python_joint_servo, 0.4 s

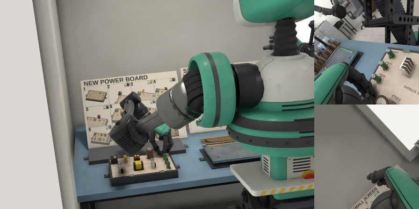R joints 19 16 5 133 33 -55 80, 528 -167 1207, 56 82 -5, 82 -56 11, 96, tips 15 -12 123, 21 106 124, 4 106 125, -13 107 122, -28 104 102. L joints 44 43 -33 72 91 -103 -104, 462 276 846, 1 -7 -100, 49 87 -6, 2, tips 16 -36 124, 24 -52 125, 6 -55 126, -10 -42 56, -22 -42 51. Torso joints 276. Base. Camera -989 482 1505, 94 -13 -31, -16 -99 -6
right.servo_j([0.333, 0.287, 0.091, 2.328, 0.583, -0.954, 1.390])
right.gripper.move(0.096)
right.move_thumb(0.015, -0.012, 0.123)
right.move_index(0.021, 0.106, 0.124)
right.move_middle(0.004, 0.106, 0.125)
right.move_ring(-0.013, 0.107, 0.122)
right.move_little(-0.028, 0.104, 0.102)
left.servo_j([0.766, 0.744, -0.570, 1.261, 1.591, -1.795, -1.821])
left.gripper.move(0.002)
left.move_thumb(0.016, -0.036, 0.124)
left.move_index(0.024, -0.052, 0.125)
left.move_middle(0.006, -0.055, 0.126)
left.move_ring(-0.010, -0.042, 0.056)
left.move_little(-0.022, -0.042, 0.051)
torso.move(0.276)
base.move(0.000, 0.000, 0.000)

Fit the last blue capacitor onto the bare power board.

left.servo_j([0.766, 0.745, -0.570, 1.263, 1.591, -1.796, -1.819])
left.gripper.move(0.009)
left.move_thumb(0.016, -0.033, 0.124)
left.move_index(0.024, -0.056, 0.125)
left.move_middle(0.006, -0.059, 0.126)
left.move_ring(-0.010, -0.041, 0.057)
left.move_little(-0.021, -0.042, 0.051)
